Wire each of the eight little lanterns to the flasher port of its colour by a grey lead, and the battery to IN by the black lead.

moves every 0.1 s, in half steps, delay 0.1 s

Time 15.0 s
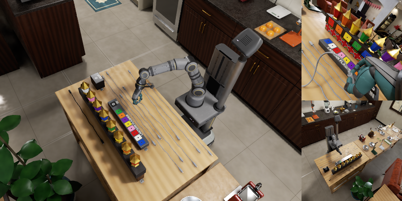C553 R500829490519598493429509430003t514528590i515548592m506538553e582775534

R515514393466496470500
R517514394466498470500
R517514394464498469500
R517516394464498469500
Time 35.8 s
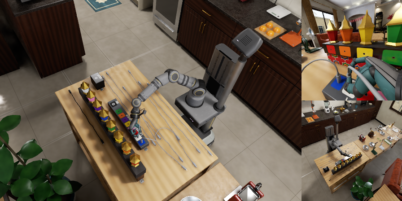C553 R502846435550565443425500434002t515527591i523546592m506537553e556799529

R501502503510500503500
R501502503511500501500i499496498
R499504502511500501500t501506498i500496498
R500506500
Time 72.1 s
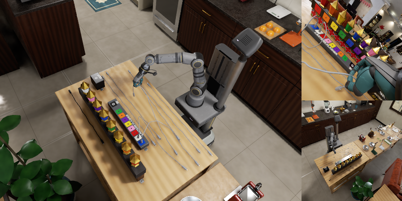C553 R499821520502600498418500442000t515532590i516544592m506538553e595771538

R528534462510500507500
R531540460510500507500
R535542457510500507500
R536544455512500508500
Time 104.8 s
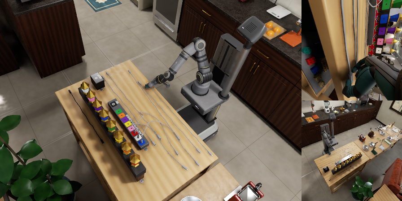C553 R519863561465574557418506443013t514521591i514557591m505537563e605777587

hold
Rt501503500i501495500
Rt500502500i500495500
Rt500502500
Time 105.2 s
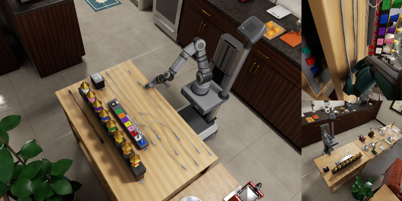C553 R519863560465574557418506443008t515525591i515554591m505537563e605777587

Rt500502500i501495501
Rt500502500
Rt500502500i501495500
Rt500500499i500498499m500500499
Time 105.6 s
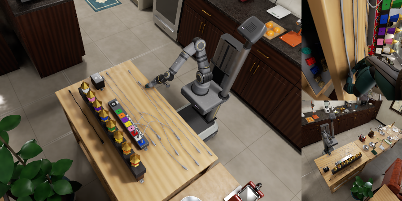C553 R519863560465574557418506443004t515527591i515551592m505537563e605777587

Rt500503497i500496497m500500497
Rt500506496i501493496
Rt501507497m500500497
Rt501507497i502492497m500500497
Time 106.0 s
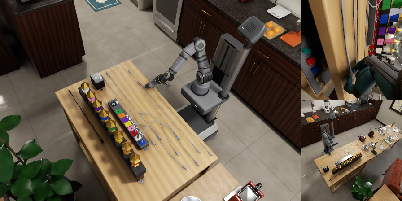C553 R519863560466574557418506443003t515528590i515549591m505537560e605777587

hold
Rt501508497m500500497
hold
Rm500500497
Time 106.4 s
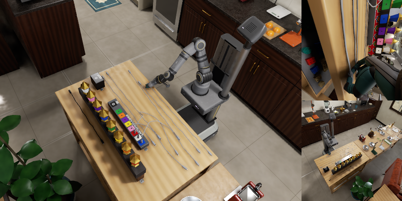C553 R519863561465574557418506443003t515528590i516549591m505537557e605777587

R500502500
R500492500t501508496i501491495m500500498
R501478498
R498452490496502498500t501509496m500501498
R494428479490504497500t500506498i499493497
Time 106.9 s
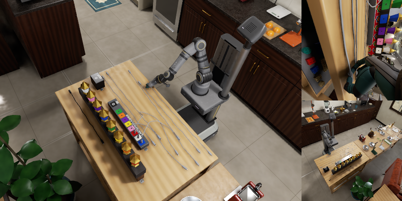C553 R519862561466574557418507443002t515528590i517549591m505537554e606776586

R491404469484506497500t501503499i499496498e547482485
R488388461478508496500
R485380453472510493500
R484382446469512491500t501505498i501495498
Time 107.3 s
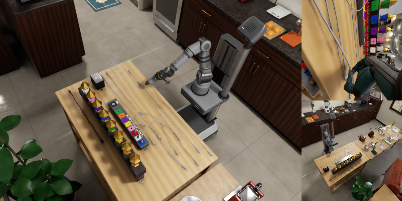C553 R518848556469579553417504445003t515528590i516549592m505538553e613773583

R482400433464512491500t500506497i500494497
R481424421460514491500t501507497i501493497
R478454413458514491500t500508497i501492496
R474478412458516491500t501509496
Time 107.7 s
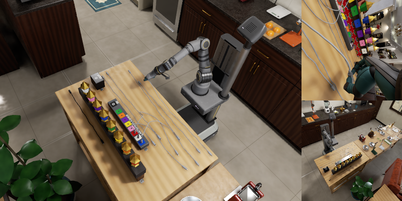C553 R515830545476590537413497451003t515528590i515549592m505538553e611775588

R475496410458516491500i502491495
R475506410458516491500
R475510410456516490500
R475510410456516490500
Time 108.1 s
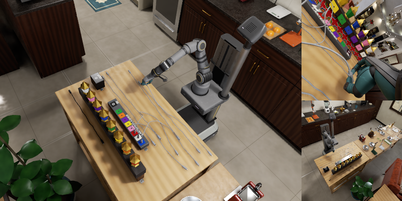C553 R512828529484597516408492461003t515528590i516549592m505538553e603776583

R475510410456516490500e446522483
R476512408458516491500e447524481
R476512408457516492500
R476512408457514492500
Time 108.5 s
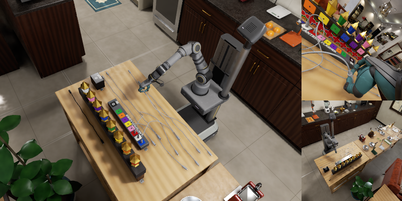C553 R508830513491599492405489472003t515528590i516548592m505538553e594779579

R477512411457514492500
R477512411456514490500
R478512409456516490500
R476512408456516490500
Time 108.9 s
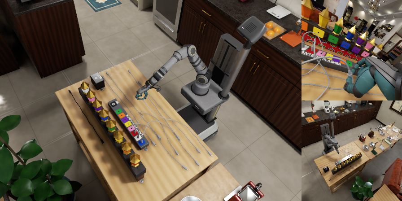C553 R504832499494596472402489482003t515528590i516548592m505538553e586783574

R478514409458516491500
R478514409458516491500e466530456
R478514409458516491500
R478516409458516491500
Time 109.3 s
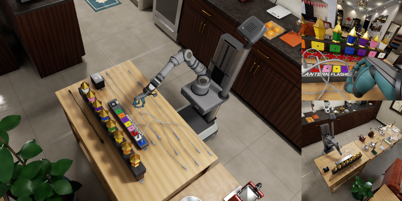C553 R500834481496585447400493495003t515528590i516548592m505538553e580787567

R474524412461514492500
R471532414468512493500
R467538422476508495500
R469540431483506498500
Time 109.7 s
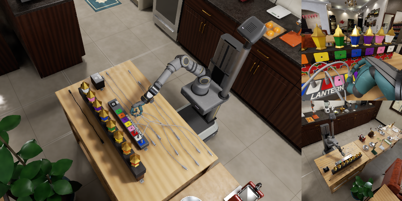C553 R496837467495572431400497504003t515528590i516548592m505538553e575794557

R473538447489504499500
R479530461
R485520477t501508497i501492496
R490512488t500505498i500495497
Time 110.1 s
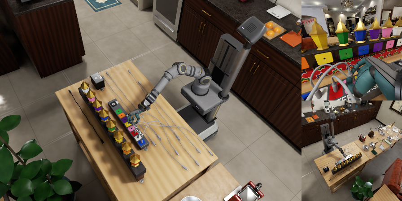C553 R491844454494565424400500508003t515528590i516548592m505538553e571802548

R495506496t501504499i500496498
hold
Rm500500501
hold
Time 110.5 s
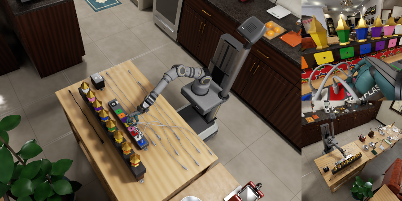C553 R490846453494565424400500508003t516527591i515548592m505538553e570804546

hold
hold
R498506499497502501500
R496514500496500503500
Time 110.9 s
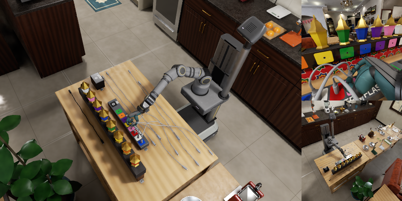C553 R490846453494565424400500508003t516527591i515548592m505538553e570804546

R496518498496500503500
R497514501
R499510502
R499508502e496504503
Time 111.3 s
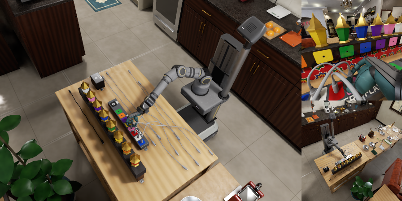C553 R489848452493564423400499508003t516527591i515548592m505538554e570805545

Re496506503
hold
Rt500505497i501495497
Rt499506497i501494497m500500499
